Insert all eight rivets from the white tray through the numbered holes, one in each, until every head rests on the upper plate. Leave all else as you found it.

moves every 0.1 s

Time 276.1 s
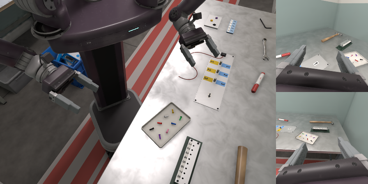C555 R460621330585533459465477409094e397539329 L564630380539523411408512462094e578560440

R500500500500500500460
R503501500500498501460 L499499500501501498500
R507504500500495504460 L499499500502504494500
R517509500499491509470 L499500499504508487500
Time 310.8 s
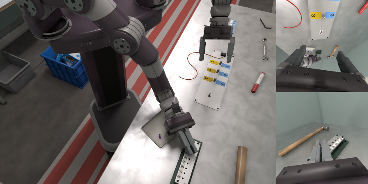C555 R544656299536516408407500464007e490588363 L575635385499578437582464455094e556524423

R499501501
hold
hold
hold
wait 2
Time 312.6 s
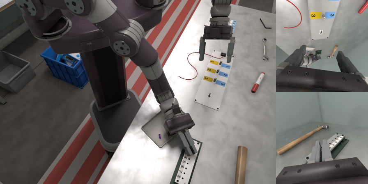C555 R544658299536516408407499463008e490590363 L575636385499578437582465455094e556525423

hold
hold
hold
R499499501500500500510
R499499501500500500506
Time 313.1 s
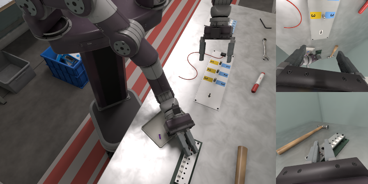C555 R544658299536516408407499463018e490590364 L575636384499578437582465455094e556524423

hold
hold
R498496500
R499493500500499501500
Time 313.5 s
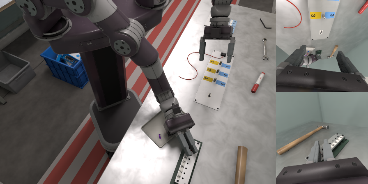C555 R544657299536516408407499463014e490590364 L575635384499578437582465455094e556524423

R499489502501497506510
R499486503501495513500
R499486505502491522500
R498489508503486531500
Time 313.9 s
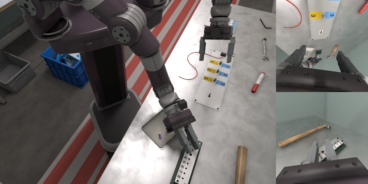C555 R544652301540528413415477453024e490578362 L575636384499578437582465455094e556525423

R497491510504481536500
R495493511505478539500
R493496513506475539500
R492499514507473537500
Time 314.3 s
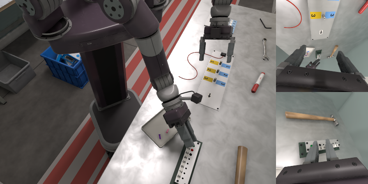C555 R542650306543559431461444428024e488557359 L575635384499578437582465455094e556525423

R490503514507471535500
R489506514507469532500
R487507515508465529500
R483509515510462526500
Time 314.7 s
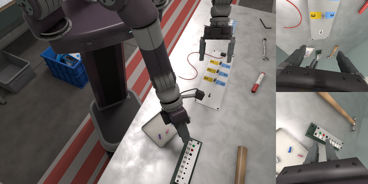C555 R537653312536583458526448419024e487546353 L575636385499578437582465455094e556525423

R480510516510459523500
R479510516510457519500
R477510515509455518500
R475510514506455518500
